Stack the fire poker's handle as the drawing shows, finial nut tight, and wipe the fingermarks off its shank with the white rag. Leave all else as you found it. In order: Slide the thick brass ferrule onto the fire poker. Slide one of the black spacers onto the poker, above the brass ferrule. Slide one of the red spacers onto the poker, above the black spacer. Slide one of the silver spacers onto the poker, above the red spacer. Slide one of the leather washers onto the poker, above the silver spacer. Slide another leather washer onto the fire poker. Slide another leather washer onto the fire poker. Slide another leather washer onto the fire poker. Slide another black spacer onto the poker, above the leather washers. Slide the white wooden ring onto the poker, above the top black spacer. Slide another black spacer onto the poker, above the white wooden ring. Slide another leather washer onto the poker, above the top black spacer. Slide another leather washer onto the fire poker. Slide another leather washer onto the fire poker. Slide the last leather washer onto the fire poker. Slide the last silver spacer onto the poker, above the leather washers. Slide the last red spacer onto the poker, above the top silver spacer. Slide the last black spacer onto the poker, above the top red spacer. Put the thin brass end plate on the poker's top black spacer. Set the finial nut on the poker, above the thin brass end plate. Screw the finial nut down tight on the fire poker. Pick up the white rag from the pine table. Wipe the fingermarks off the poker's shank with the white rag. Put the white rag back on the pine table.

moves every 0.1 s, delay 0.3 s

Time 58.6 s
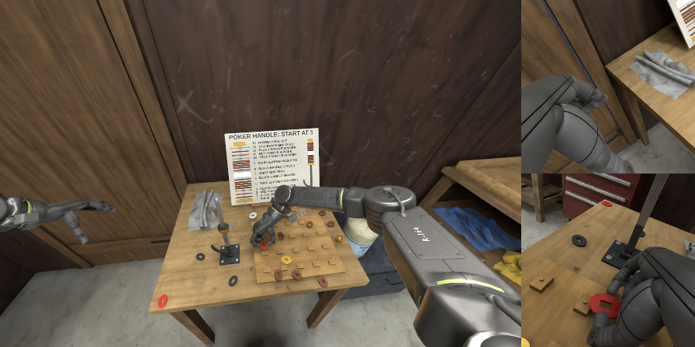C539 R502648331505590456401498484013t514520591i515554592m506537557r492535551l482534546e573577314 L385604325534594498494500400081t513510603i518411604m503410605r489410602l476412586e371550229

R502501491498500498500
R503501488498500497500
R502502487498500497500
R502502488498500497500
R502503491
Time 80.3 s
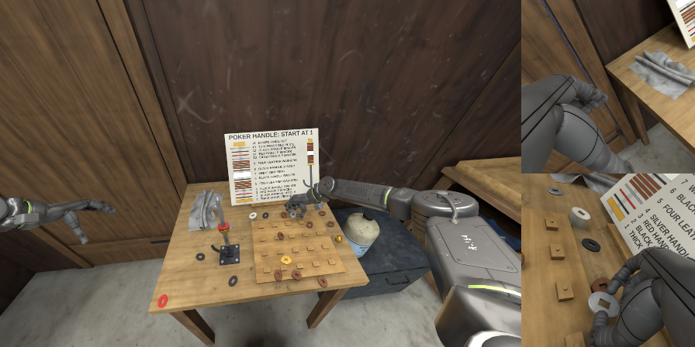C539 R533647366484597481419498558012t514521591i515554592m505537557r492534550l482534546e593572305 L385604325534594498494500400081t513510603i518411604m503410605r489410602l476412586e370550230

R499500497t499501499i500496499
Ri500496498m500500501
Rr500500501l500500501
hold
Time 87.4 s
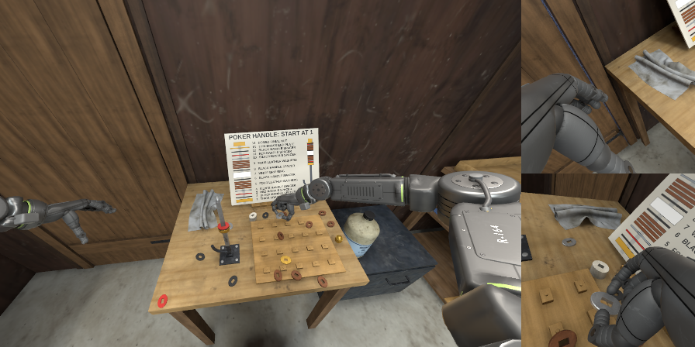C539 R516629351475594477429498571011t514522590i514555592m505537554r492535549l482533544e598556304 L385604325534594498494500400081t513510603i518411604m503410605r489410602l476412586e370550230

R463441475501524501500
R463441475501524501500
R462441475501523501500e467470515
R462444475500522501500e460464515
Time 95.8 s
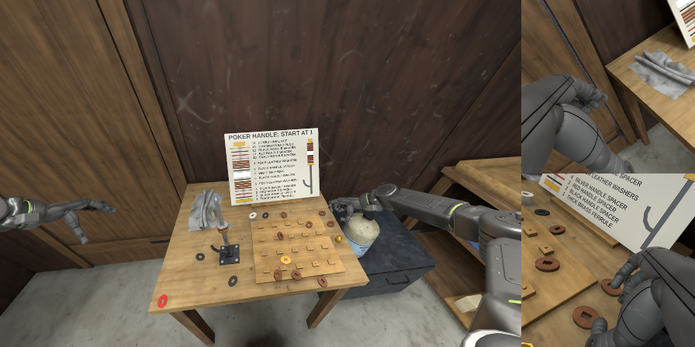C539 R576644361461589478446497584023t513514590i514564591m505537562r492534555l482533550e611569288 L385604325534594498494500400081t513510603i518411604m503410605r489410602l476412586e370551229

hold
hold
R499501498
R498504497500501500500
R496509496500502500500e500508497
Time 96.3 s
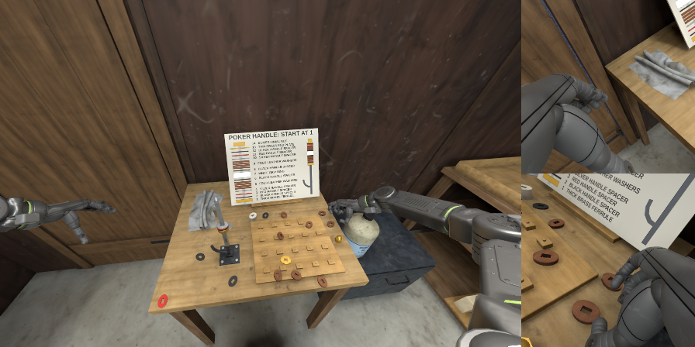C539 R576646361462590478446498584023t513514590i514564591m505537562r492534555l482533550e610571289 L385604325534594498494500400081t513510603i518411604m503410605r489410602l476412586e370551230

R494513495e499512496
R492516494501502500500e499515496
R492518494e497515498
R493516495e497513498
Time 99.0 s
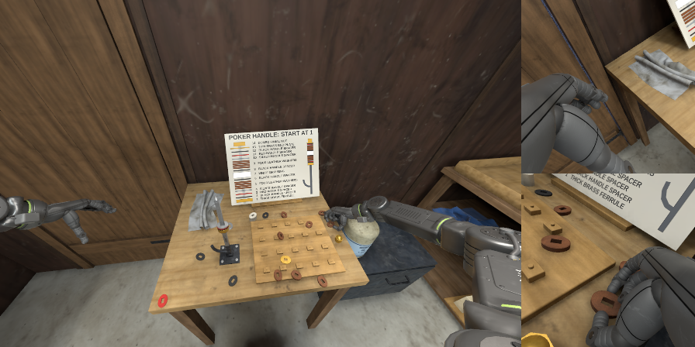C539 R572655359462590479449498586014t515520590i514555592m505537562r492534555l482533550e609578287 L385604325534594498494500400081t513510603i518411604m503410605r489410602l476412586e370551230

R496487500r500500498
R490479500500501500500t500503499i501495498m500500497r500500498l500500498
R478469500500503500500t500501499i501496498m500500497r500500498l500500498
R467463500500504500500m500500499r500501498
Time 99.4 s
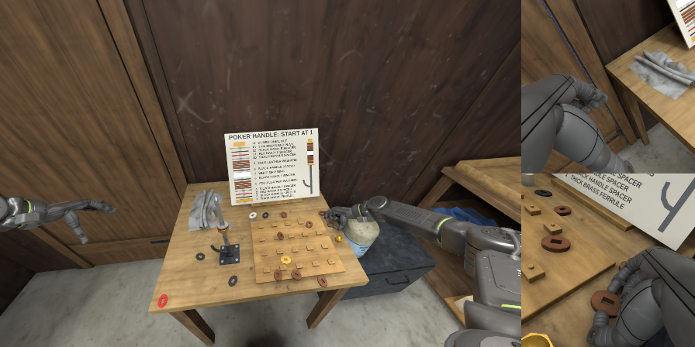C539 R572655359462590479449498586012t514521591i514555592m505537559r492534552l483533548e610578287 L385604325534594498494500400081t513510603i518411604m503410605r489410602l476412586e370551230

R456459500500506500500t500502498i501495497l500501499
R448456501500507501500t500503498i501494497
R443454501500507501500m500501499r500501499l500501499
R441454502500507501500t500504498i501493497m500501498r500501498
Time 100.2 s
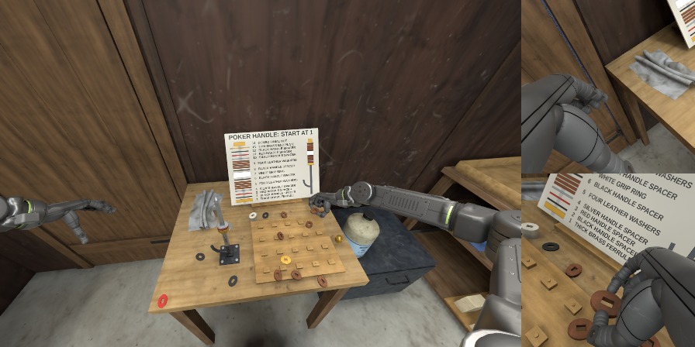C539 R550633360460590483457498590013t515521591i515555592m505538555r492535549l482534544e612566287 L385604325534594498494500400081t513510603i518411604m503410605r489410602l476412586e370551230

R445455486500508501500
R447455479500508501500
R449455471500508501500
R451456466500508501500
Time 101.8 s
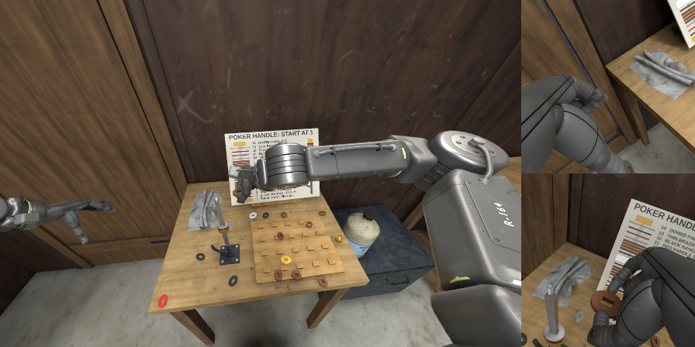C539 R484580331456590496488498599013t514521591i514555592m505538553r491536547l482535543e582543313 L385604325534594498494500400081t513510603i518411604m503410605r489410602l476412586e371551230

R500499499t500501499i501496499m500500501r500499501l501499501
Rt499501499m500499502r500499502l501499502
Rm500499503r500499502
Rr500499502l500500502
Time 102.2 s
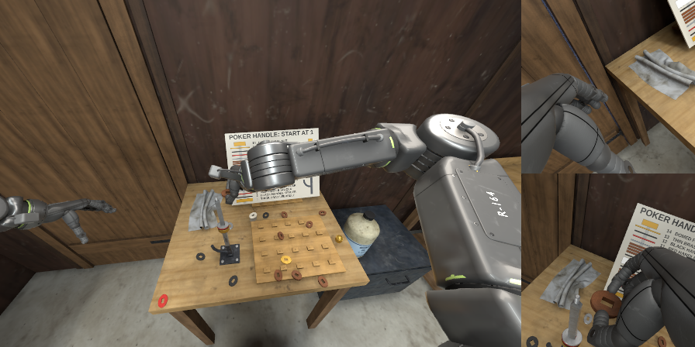C539 R479579329456590497489498599013t514521591i514555592m505538553r491536547l482535543e577537314 L386604325534594498494500400081t513510603i518411604m503410605r489410602l476412586e371551230

hold
R500499499
R497499498500500499500
R493499498499501499500e489495503
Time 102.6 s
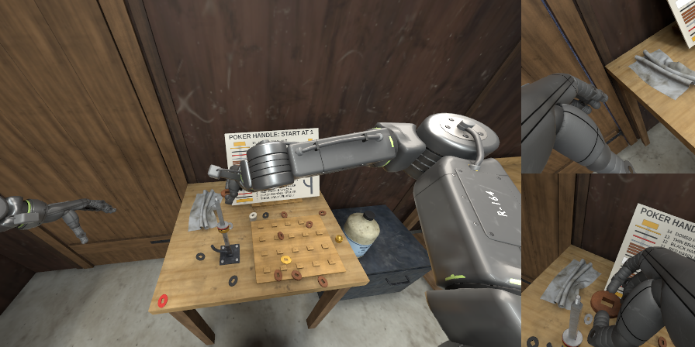C539 R478579329456590496489498599013t514521591i515555592m505537556r491535549l482534545e577537314 L385604325534594498494500400081t513510603i518411604m503410605r489410602l476412586e371551230

R489500497499501498500e484490503
R486500497498501498500e480488503
R484500496e478486502
R487500497498501499500
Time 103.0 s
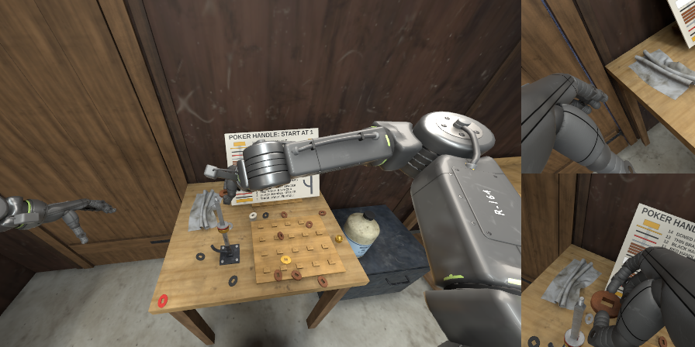C539 R477579329457590496489499599013t514521591i515555592m505537556r491535550l482534545e575537314 L385604325534594498494500400081t513510603i518411604m503410605r489410602l476412586e370551230

R490502498
R495505499
R498507499
R500510499
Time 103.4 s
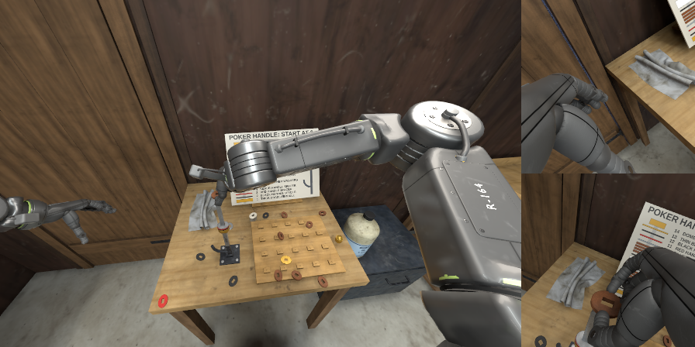C539 R472579328458591495490501599013t514521591i515555592m505537556r491535550l482534545e569533315 L385604325534594498494500400081t513510603i518411604m503410605r489410602l476412586e371551230

R501512498
R501514498
R502516498t501501499m500500501
R502521499
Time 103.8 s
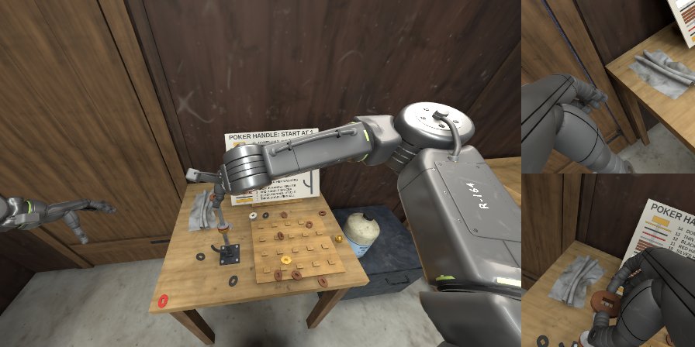C539 R471582328458591494490502600013t514521591i515555592m505537556r491535550l482534545e567533316 L386604325534594498494500400081t513510603i518411604m503410605r489410602l476412586e371551230

R502528499
R501536499e495518505
R501541499
R502543499
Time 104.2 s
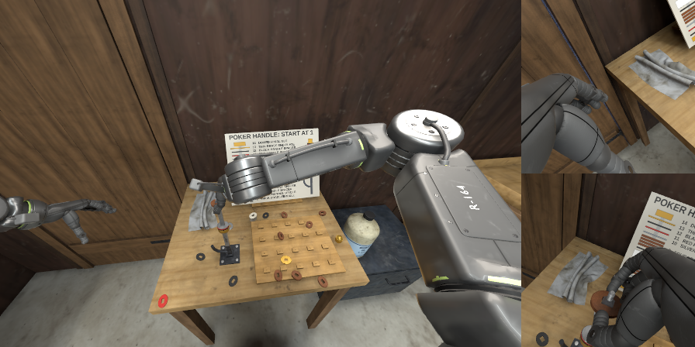C539 R471588328458591494490502599013t515521591i515555592m505537557r491535550l482534545e567537317 L386604325534594498494500400081t513510603i518411604m503410605r489410602l476412586e371551230

R502542499
R502535499
R502526499500500500500
R501517499
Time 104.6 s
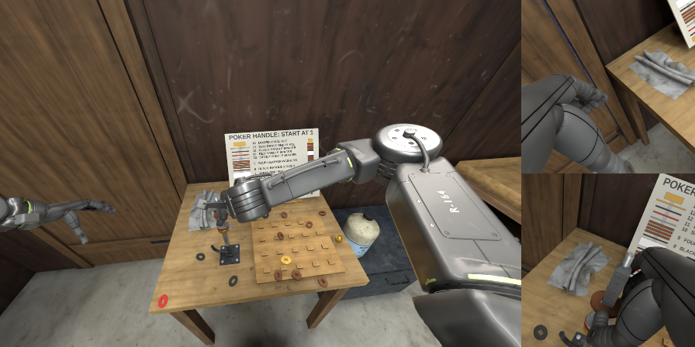C539 R471600328458591494490502599013t515521590i515555592m505537557r491535550l482534545e565543318 L385604325534594498494500400081t513510603i518411604m503410605r489410602l476412586e371551230

R501509499
R501504499
hold
hold
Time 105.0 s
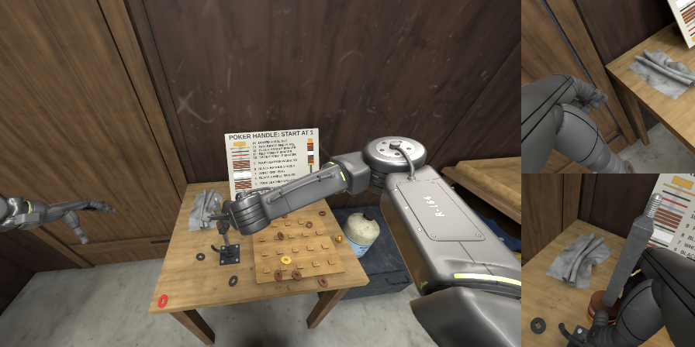C539 R471609328459591494490502599013t515521591i515555592m505537557r491535550l482534545e564550319 L385604325534594498494500400081t513510603i518411604m503410605r489410602l476412586e371551229

R502500499i500497499
Rt500501500i500499500
R503500499t500499500i500501500
Rt500498500i500501500
R503500500t500497500i500502500
R504499500t500497500i500502500
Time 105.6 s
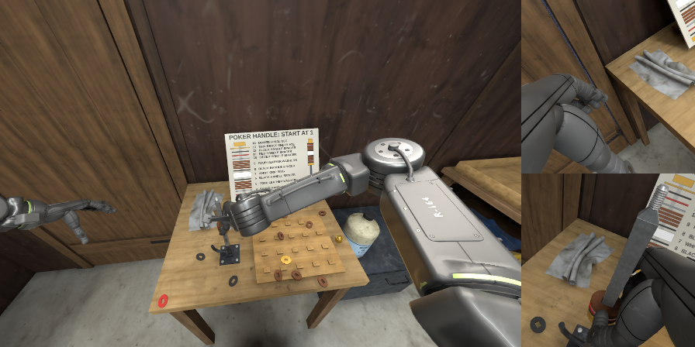C539 R471610328459591494490502599013t515521591i515555592m505537557r491535550l482534545e564551319 L385604325534594498494500400081t513510603i518411604m503410605r489410602l476412586e371551230

R510498500t499495500i499507500m500500501r500500501l500500501e507495498
R517497502i499507500m500500503r500499502
R529498505t499498500i499505499m500500504r500499503l500500501
R539500510500499500500l500500501
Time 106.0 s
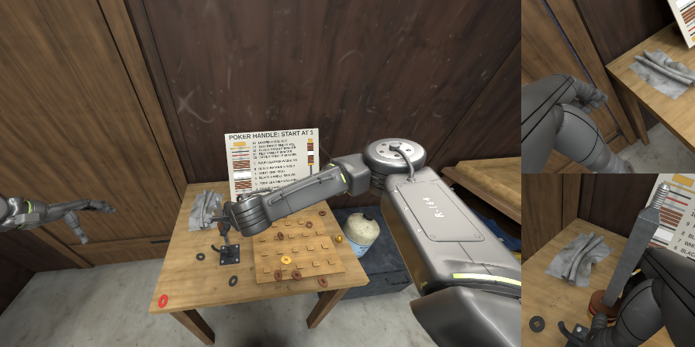C539 R472610328459591494490502599017t515518591i515558592m505537557r491535550l482534545e565551319 L386604325534594498494500400081t513510603i518411604m503410605r489410602l476412586e371551230

R549503516500498500500m500500502r500500502l500500501e550498483
R556507522r500500502l500500501
R561510526501498500500m500500501l500500501
R564512529501497501500r500500502
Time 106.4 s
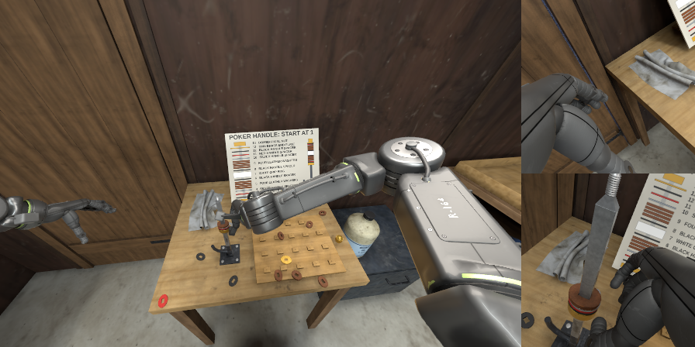C539 R479609330459591494490502599024t514514591i514564591m505537561r491534553l481534547e573549317 L386604325534594498494500400081t513510603i518411604m503410605r489410602l476412586e371551230

R565513530501497501500l501499502e551502466
R566514531501497501500
R565514531
R565515531501497500500
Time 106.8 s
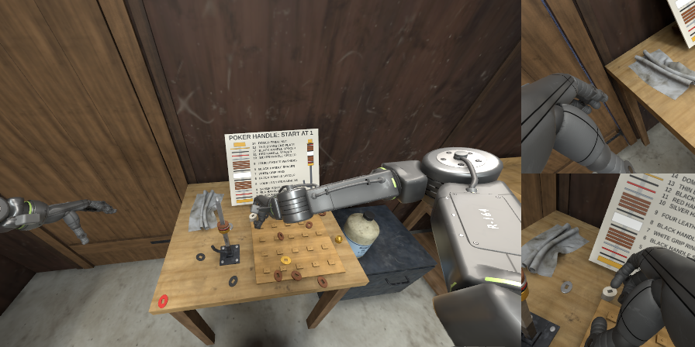C539 R497613337458591494487501599024t514514591i514564591m505537562r491534555l481534548e591551309 L385605325534594498494500400081t513510603i518411604m503410605r489410602l476412586e370551230

R565516531501497500500
R564518531501497501500e523508475
R563520530501497501500e517510480
R563523530e513513485
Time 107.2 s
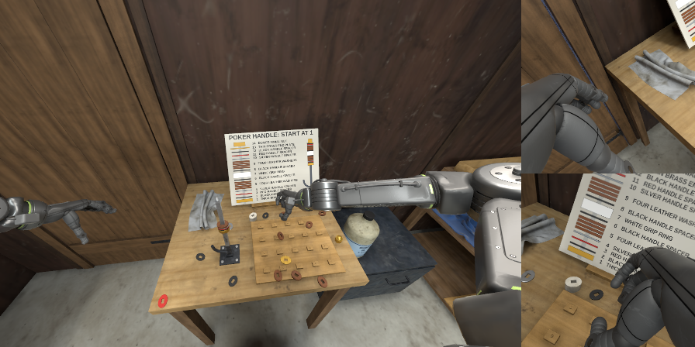C539 R518617347458590493484501599024t514514591i514564591m505537562r491534556l482533550e605551298 L385604325534594498494500400081t513510603i518411604m503410605r489410602l476412586e370551230

R563523530501498500500e508512490
R563524530502498500500
R563524530502497500500
R562525530502497501500
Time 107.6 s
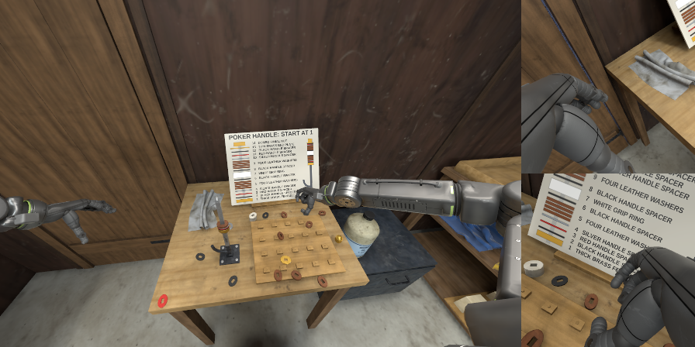C539 R538623357457590491480500598024t514514591i514564591m505537562r491534556l482533550e611554291 L385604325534594498494500400081t513510603i518411604m503410605r489410602l476412586e370551230

R557527528502497501500
R550528524
R536530517
R524530511501499500500
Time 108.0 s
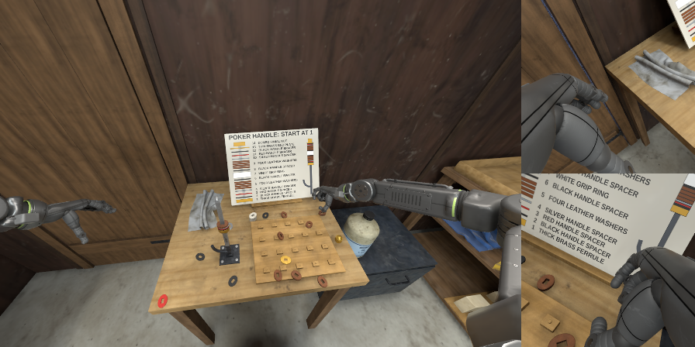C539 R558631367457590490477500597024t514514591i514564591m505537562r491534556l482533550e612560289 L385604325534594498494500400081t513510603i518411604m503410605r489410602l476412586e370551230

R511526505
R504519502
R500511500
hold
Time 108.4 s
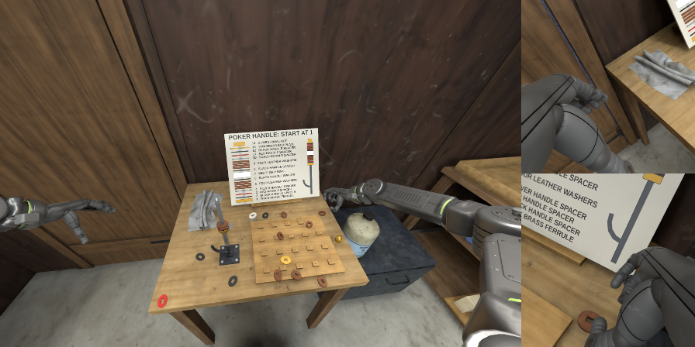C539 R571641374457590491475498597024t514514591i514564591m505537562r491534556l482533550e609569291 L385604325534594498494500400081t513510603i518411604m503410605r489410602l476412586e370551230

hold
hold
hold
hold
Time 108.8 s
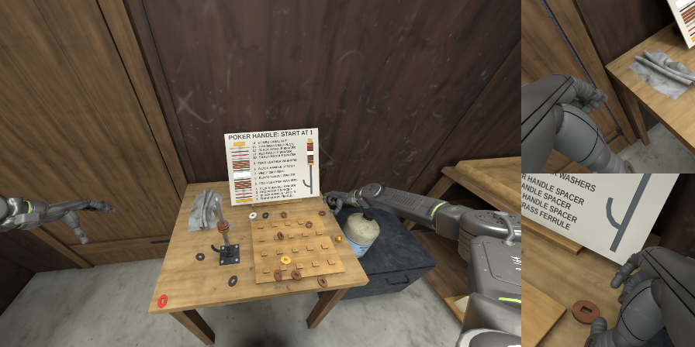C539 R572646374457590491475498597024t514514591i514564591m505537562r491534556l482533550e607572292 L385604325534594498494500400081t513510603i518411604m503410605r489410602l476412586e370551230

hold
R499499499
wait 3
R499501499
R498504499
R496509498500501500500
R494513497500502500500
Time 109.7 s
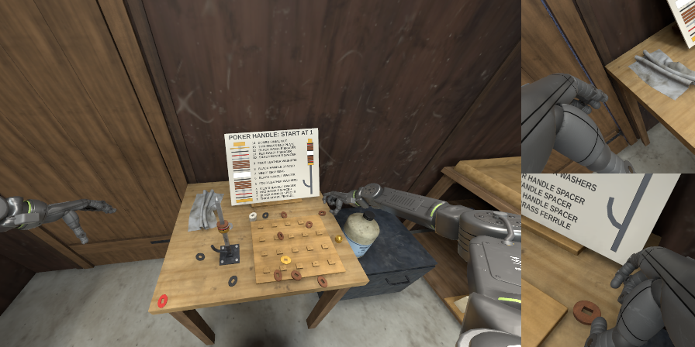C539 R572646374457590491475498597024t514514591i514564591m505537562r491534556l482533550e607572292 L385604325534594498494500400081t513510603i518411604m503410605r489410602l476412586e370551230

R492516497
R491518497
R492516498501501500500
R494512498
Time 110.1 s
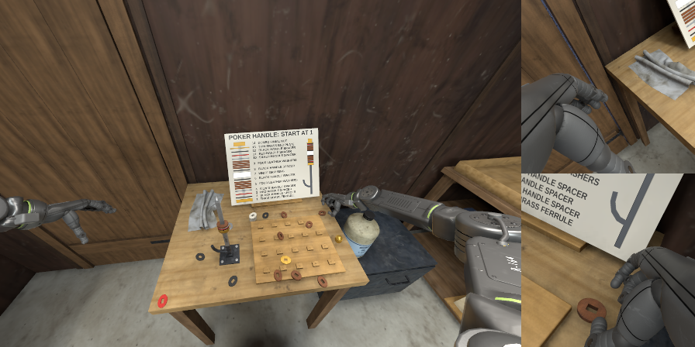C539 R570649374457590491476498597024t514514591i514564591m505537562r491534556l482533550e607574292 L385604325534594498494500400081t513510603i518411604m503410605r489410602l476412586e370551230

R496507498
R498504498500500500500
hold
hold
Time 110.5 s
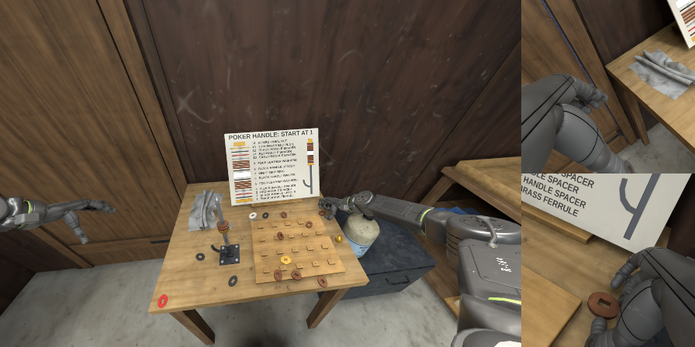C539 R568654374457590492477498597024t514514591i514564591m505537562r491534556l482533550e605577293 L385604325534594498494500400081t513510603i518411604m503410605r489410602l476412586e370551230

hold
Rt500502500i500497500
Rt500504500i500495500
hold
Ri501495500
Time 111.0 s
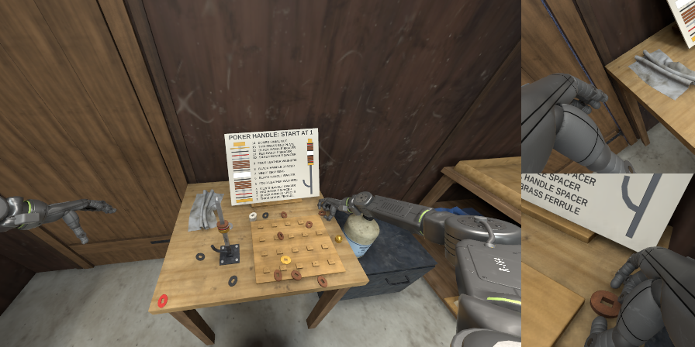C539 R568655374457590492477498597023t514515590i514564591m505537562r491534556l482533550e605577293 L385604325534594498494500400081t513510603i518411604m503410605r489410602l476412586e370551230

Rt500502500i501495500
Rt500503500i501495500
Rt500503500i500495500
Ri500497500
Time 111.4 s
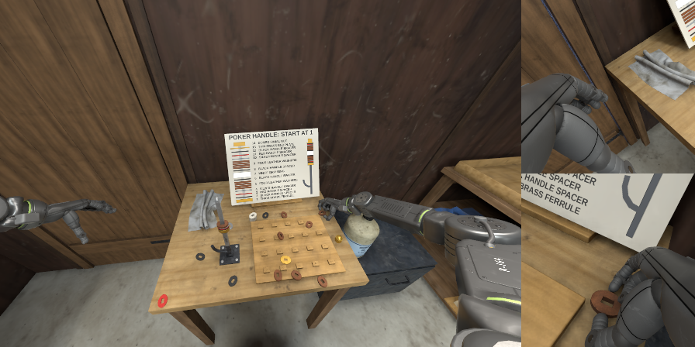C539 R568655374457590492477498597017t514518590i514558591m505537562r491534556l482533550e605577293 L385604325534594498494500400081t513510603i518411604m503410605r489410602l476412586e370551230

Ri500498499r500500499
Rt499504499i501496498m500500498r500500498l500500498
Rt499504498i501495497m500500497r500500497
R500498500t499505498i501493497l501500498
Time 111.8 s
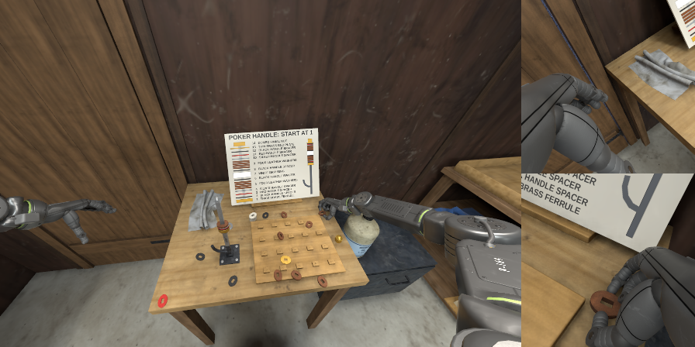C539 R568655374457590492477498597014t515520590i514555592m505537562r491534556l482533550e605577293 L385604325534594498494500400081t513510603i518411604m503410605r489410602l476412586e370551230

R499494499i501492497m500500497r500500498l501501498
R497486498t499503499i501494498r500500498
R492477495t500501499i501496499m500500497r500500498l500500498
R484467490500501500500r500501498l500500498
R475460485i501495498l500500499
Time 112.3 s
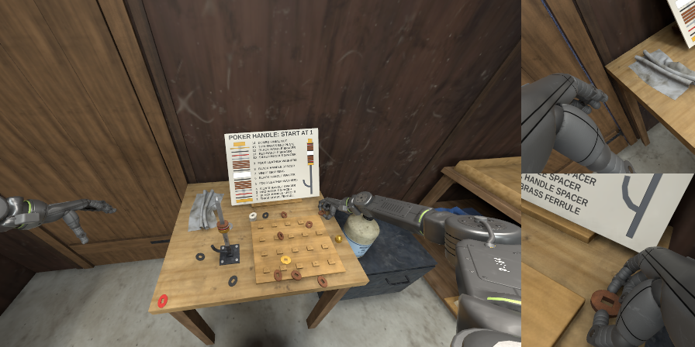C539 R568655374457590492477498597012t515521590i514555592m505537559r492533553l482534547e605577293 L385604325534594498494500400081t513510603i518411604m503410605r489410602l476412586e370551230

R466453481500501500500t500502499i501494498
R459450477500502501500t500503499r500501499
R455448475i501493498m500501499r500501498l500500499e507460497
R454447474500502501500t500504498i501493497m500501498l500501499e507470494
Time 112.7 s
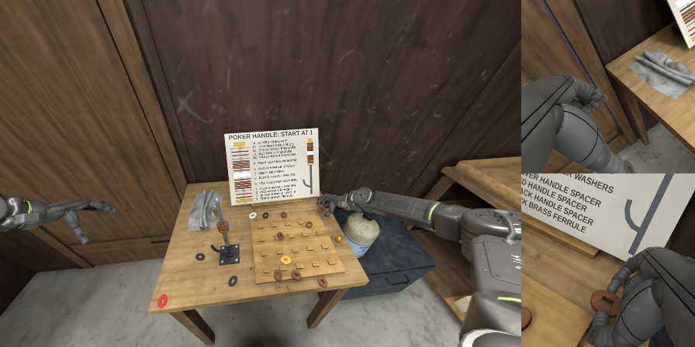C539 R563646371457590492478498598013t515521590i515555592m505537556r492534550l482534545e608570292 L385604325534594498494500400081t513510603i518411604m503410605r489410602l476412586e370551230

R453447474t499505498i501492497r500501498l500501499
R453447474500502500500m500500498l500501499
R453447474500502500500i501493497
R452447474500502500500r500501499l500500499
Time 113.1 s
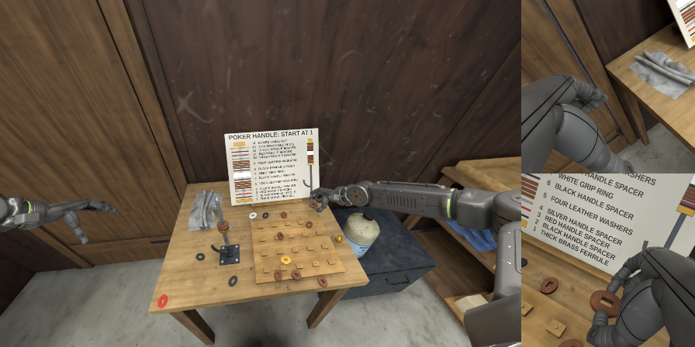C539 R550630365457590493480498598013t515521591i515555592m505537555r492535549l482534544e611557290 L385604325534594498494500400081t513510603i518411604m503410605r489410602l476412586e370551230

R452449474500502500500
R450452473500502500500
R448456471e483483519
R446460470500502500500e477479524
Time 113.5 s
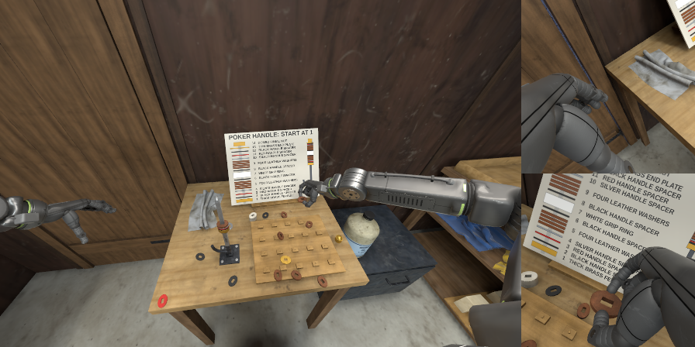C539 R535613357457590494482498598013t514521591i515555592m505537553r492536548l482535543e612553289 L385604325534594498494500400081t513510603i518411604m503410605r489410602l476412586e370551230

R444463469
R443465469500502500500
R443465468
R443466468
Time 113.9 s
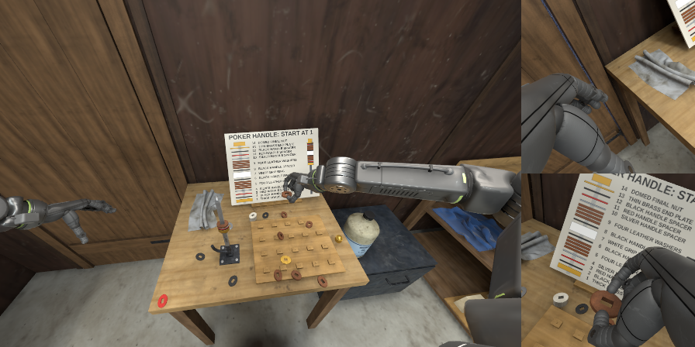C539 R518599348457590495484498599012t514521591i515555592m505537553r492537547l481535543e608548294 L385604325534594498494500400081t513510603i518411604m503410605r489410602l476412586e370551230

R443467469500501501500e450473528
R445470471500502500500e447472526
R450476475e448472520
R457483480e454476515
